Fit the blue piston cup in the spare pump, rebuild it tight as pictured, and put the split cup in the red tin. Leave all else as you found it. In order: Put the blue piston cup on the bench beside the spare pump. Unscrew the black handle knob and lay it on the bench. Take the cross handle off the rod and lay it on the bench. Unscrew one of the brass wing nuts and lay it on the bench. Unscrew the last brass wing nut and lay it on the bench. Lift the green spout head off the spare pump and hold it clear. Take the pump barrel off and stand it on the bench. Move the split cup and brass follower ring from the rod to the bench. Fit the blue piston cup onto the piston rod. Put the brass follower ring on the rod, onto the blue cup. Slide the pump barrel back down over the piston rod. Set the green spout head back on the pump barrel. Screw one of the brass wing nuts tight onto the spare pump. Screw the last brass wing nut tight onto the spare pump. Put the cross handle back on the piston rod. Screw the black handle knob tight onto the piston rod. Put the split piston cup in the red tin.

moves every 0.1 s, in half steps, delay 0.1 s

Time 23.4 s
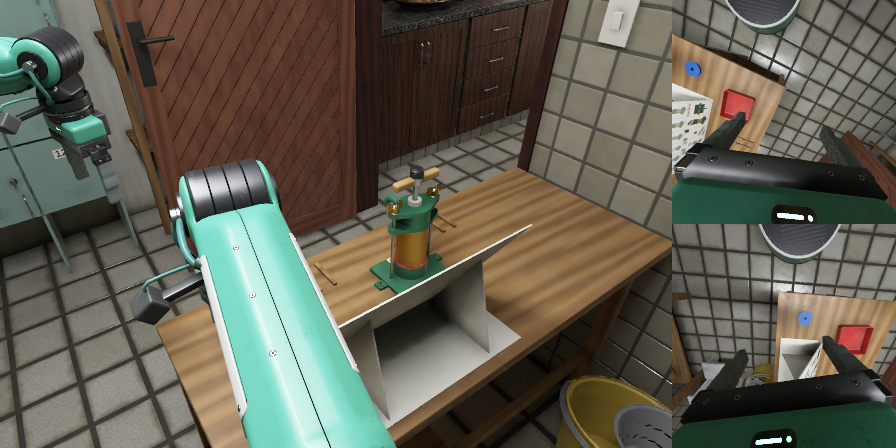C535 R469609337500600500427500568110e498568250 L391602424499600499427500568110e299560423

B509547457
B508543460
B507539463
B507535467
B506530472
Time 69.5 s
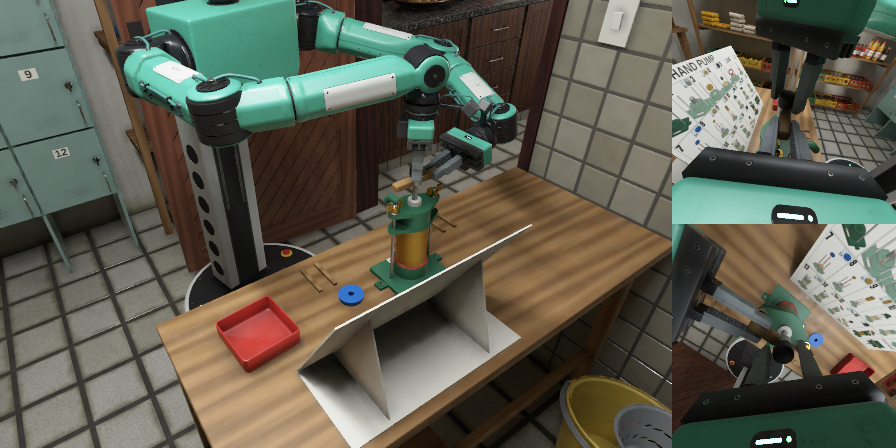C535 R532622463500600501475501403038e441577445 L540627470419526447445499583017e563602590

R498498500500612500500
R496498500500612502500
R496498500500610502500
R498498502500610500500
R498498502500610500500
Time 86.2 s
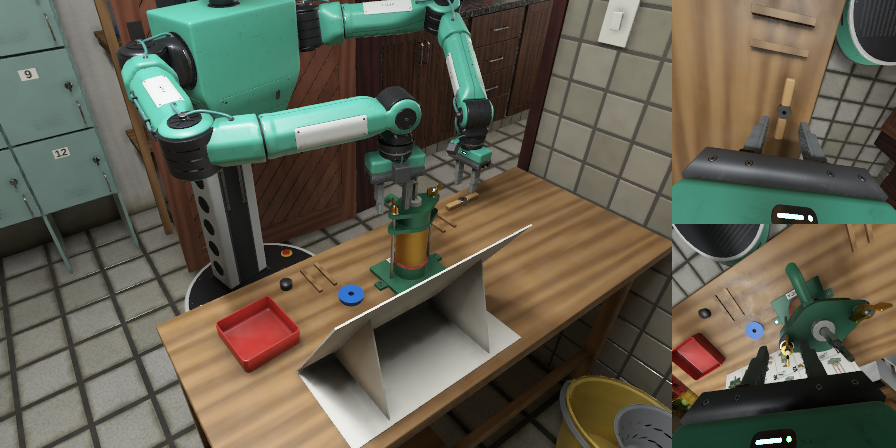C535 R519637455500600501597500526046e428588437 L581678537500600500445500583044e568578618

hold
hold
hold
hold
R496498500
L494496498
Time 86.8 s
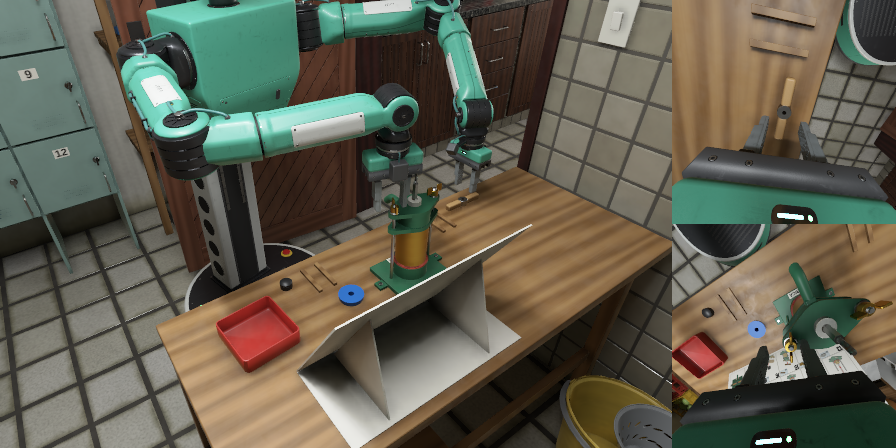C535 R518636455500600501597500526046e427588436 L581678537500600500445500583044e568578618

hold
L496498498
hold
hold
R485498519500502500500
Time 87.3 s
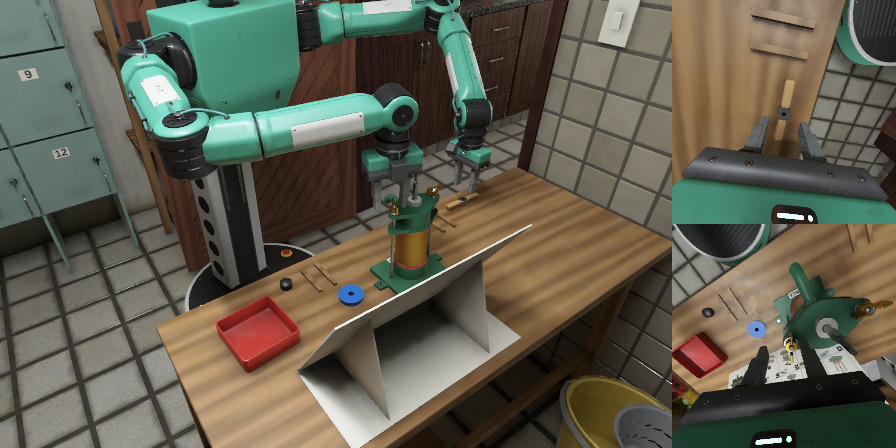C535 R518636455500600501597500526046e427588436 L580678537500600500445500583044e568578618

R472498536500504500500
R459498522500504500500 L498496500
R454498499500504500500
R464498474
R481498457500504500500
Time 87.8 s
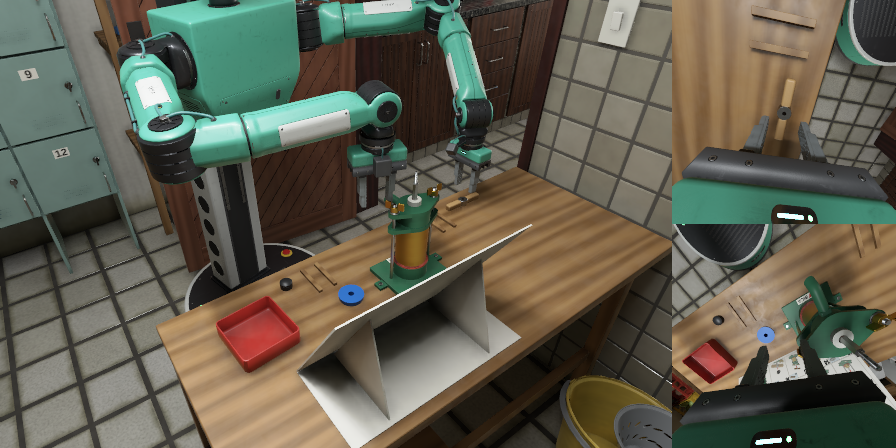C535 R510636458500600500597500523046e422588433 L580678537500600500445500583044e568578618

R499498450
R513498453500504500500
R530498472500504500500
R542498498500504500500
R535498524500504500500
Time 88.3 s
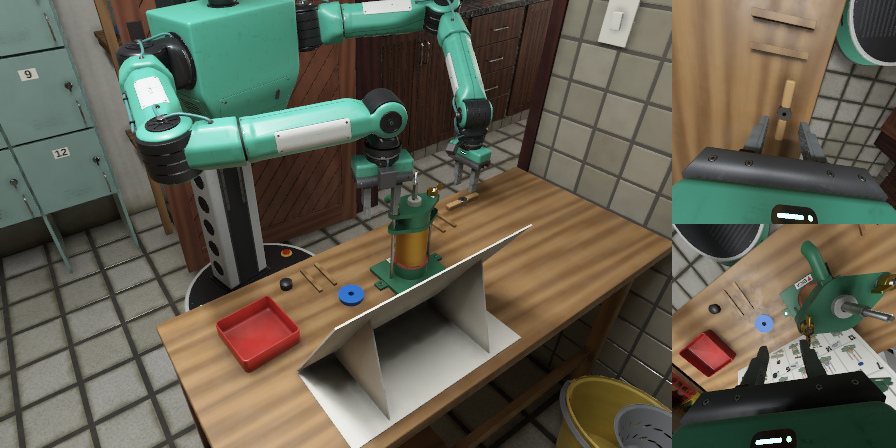C535 R515636449499600501598500520045e423588434 L580677536500600500445500584044e568578618

R520498541498504498500
R501498550498504498500
R485498553
R466496538502502500500
R453496515502504500500
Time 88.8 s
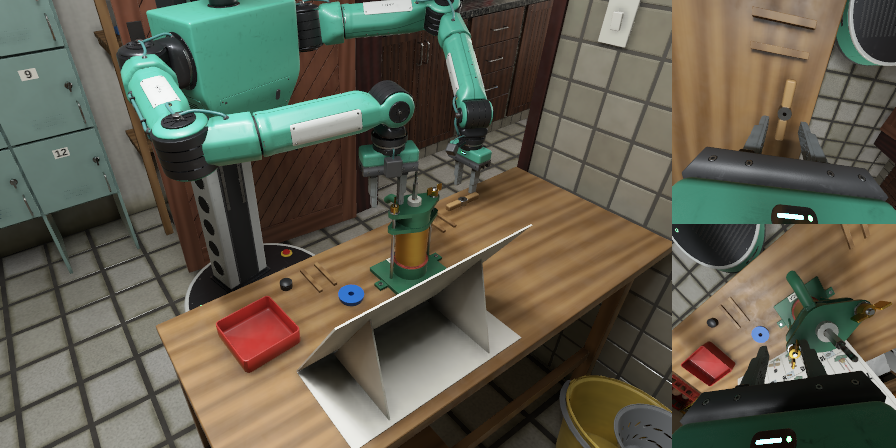C535 R516636459500600500599500517046e426588435 L580678536500600500445500584044e568578618

R457498486502504500500
R468498464500504500500
R487498453500504500500
R505500452
R524500463500504500500
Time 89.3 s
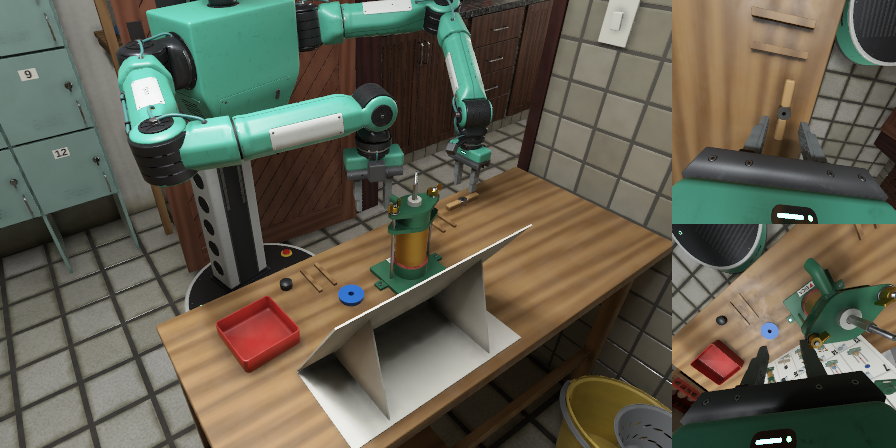C535 R509636452500600501599500513046e418588432 L580677537500600500445500583044e568578618

R539498486500504500500
R539496512498504500500
R530496532498504500500
R515498545500504498500
R497498550500504498500
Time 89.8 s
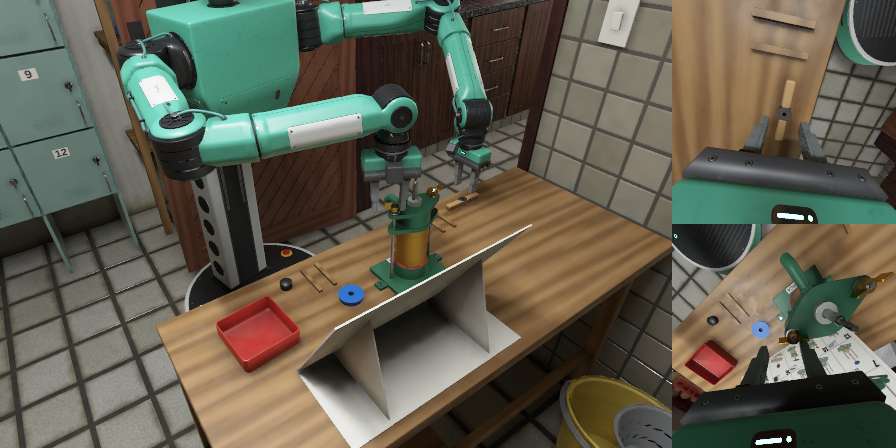C535 R517636453499600500600501510045e426588435 L580677536500600500445500584044e568578618

R475496546
R457496527500504500500
R454498499
R459498476502504500500
R474498459
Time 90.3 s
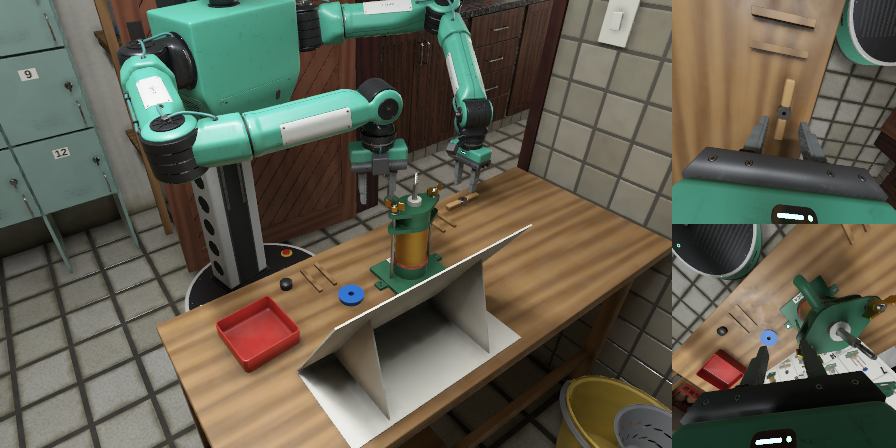C535 R510635459500600500600500507046e422588433 L580677537500600500445500583044e568578618

R493498452500504500500
R518500457
R535500474500504500500
R540498500500504500500
R537498520
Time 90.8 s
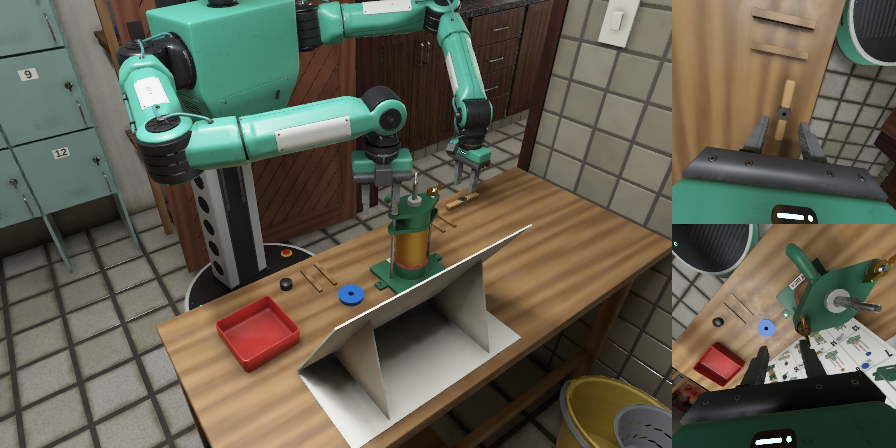C535 R514635450500600501600500503045e423588434 L580677536500600500445500583044e568578618

R522498539498504500500
R505496550500504498500
R483496549500504498500
R466496538
R455498513500502500500
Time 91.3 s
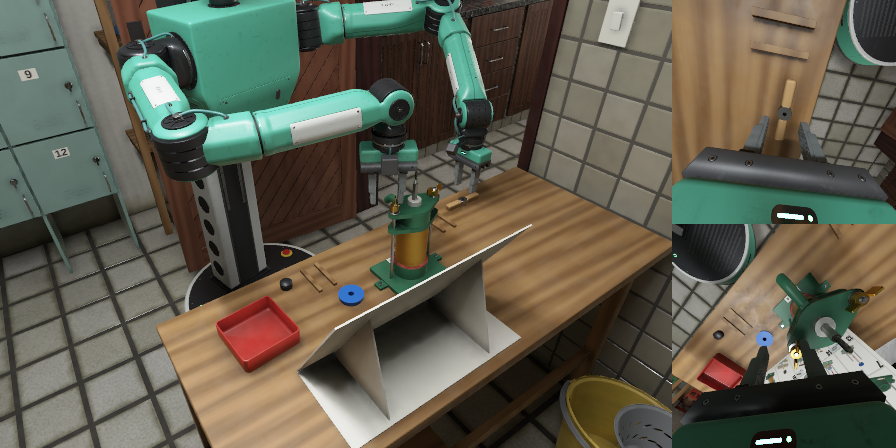C535 R515635460500600500600500499046e426588436 L580678536500600500445500583044e568578618

R453498489502504500500
R466498466
R485498453500504500500
R507500453
R524500463500504502500
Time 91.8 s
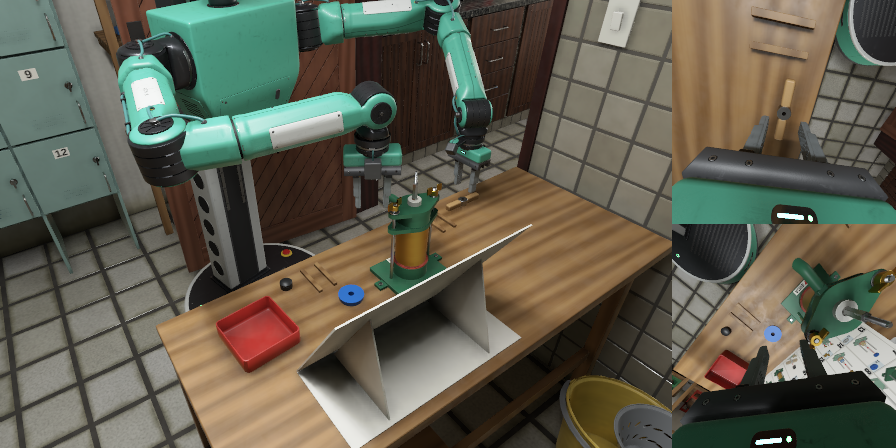C535 R509635454501600500600499496046e418588432 L580677537500600500445500583044e568578618

R537498486500504502500
R541498508498504500500
R530498530498504498500
R513498547500504498500
R493496550500504498500
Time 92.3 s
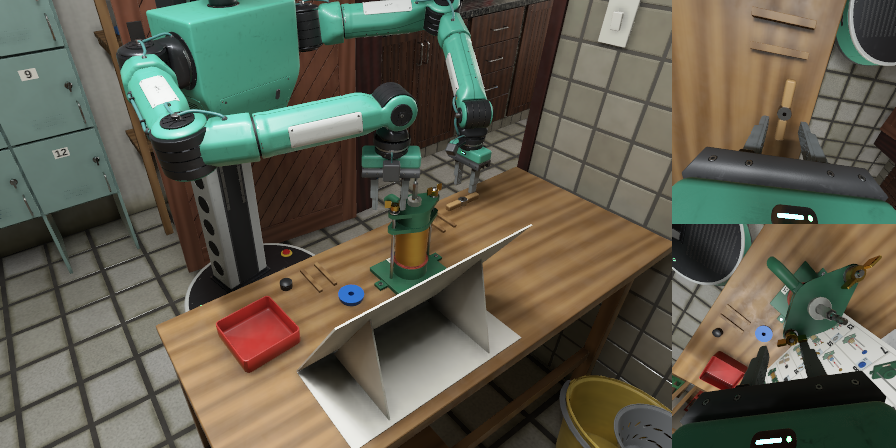C535 R517635454499600500600501493046e426588435 L580678536500600500445500584044e568578618

R481496547
R484498527
R494500504
R515508475
R530516458
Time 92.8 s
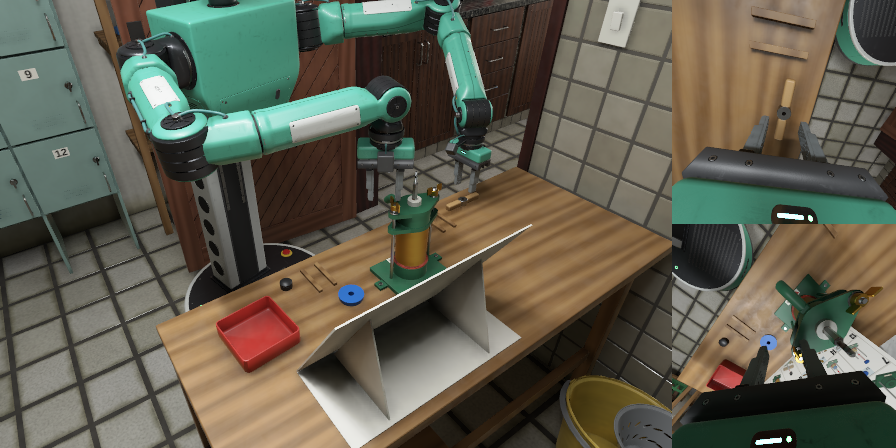C535 R516635461500600500600500491046e426588436 L580677537500600500445500583044e568578618

R522512469
hold
hold
R496496500500500500464
hold
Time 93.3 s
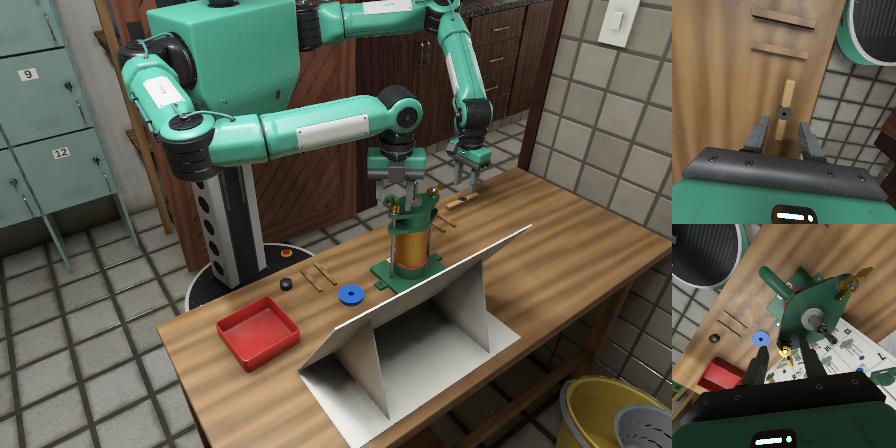C535 R520637455500600500600500491046e429589437 L580677536500600500445500583044e568578618

hold
hold
hold
hold
R494500500500500500493
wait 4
R494490500500490500500 L487480485500500500492
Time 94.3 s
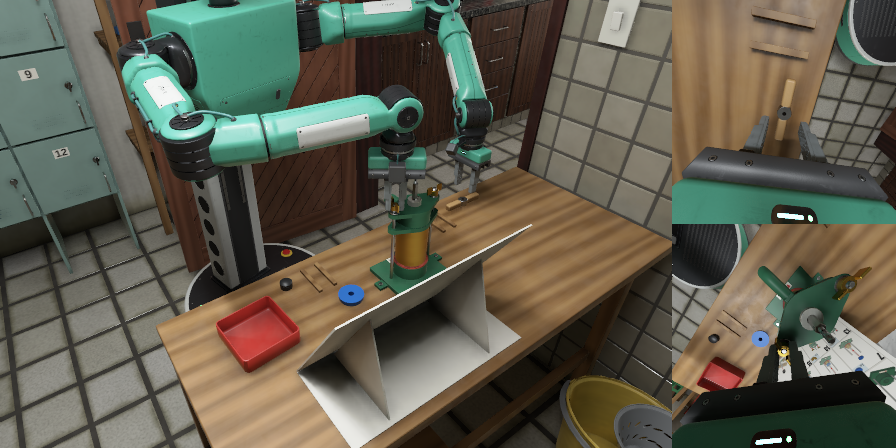C535 R520637455500600500600500491016e429589437 L580678536500600500445500583044e568578618

R494482500500478500500 L478458465
R494476500500472500500 L467438448e497470456
R494474500500474500500 L460426438
R488464503500482500500 L458420430
R480458509500486500500 L456420428
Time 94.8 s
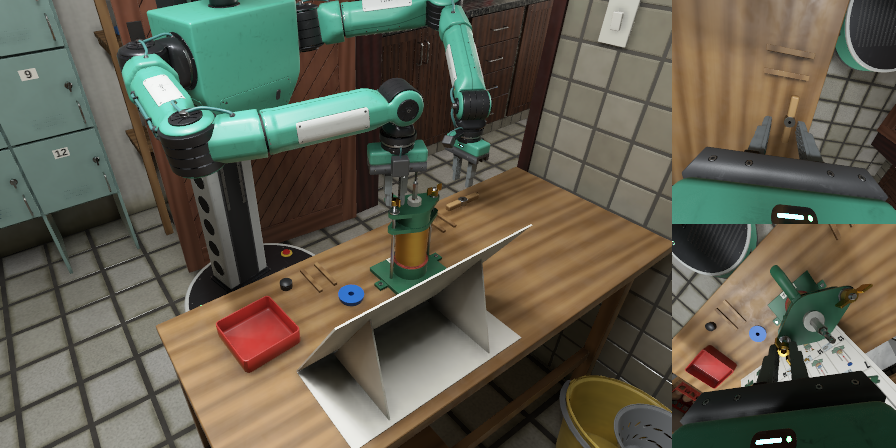C535 R520633455500600500600500509016e429587437 L574666526500600500445500583036e568571611

R461464518500482500500 L456420428
R441476527500476500500 L456422426
R436500530502474500500 L453424423e480464425
R440528528502474500500 L451430419
R447560523500478500500 L451438417
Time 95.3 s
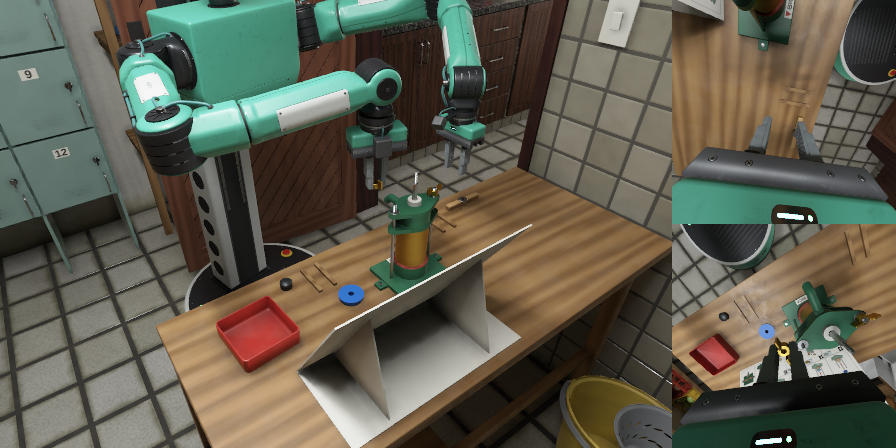C535 R509627461500600500596500529016e421584433 L563644505500600500445500583036e564562595

R457582521500482502500 L451444417
R465592518500486502500 L451446415
R471596516500488500500 L451450417
R471596516500488500500 L456462428
R471594516500488498500e482542501 L465478444
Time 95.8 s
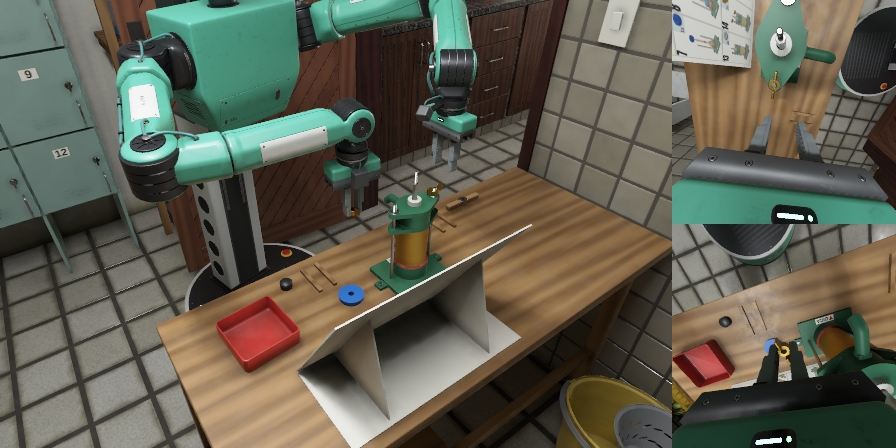C535 R497652466499600500589501545016e411599430 L548628479500600500445500584036e554556570

R473596516500488498500 L478500467
R473596516500488500500 L491514486
R479590513500492500500 L498514498e495506488
R484582509500494500500 L500508502
R488566507500496500500 L498502502
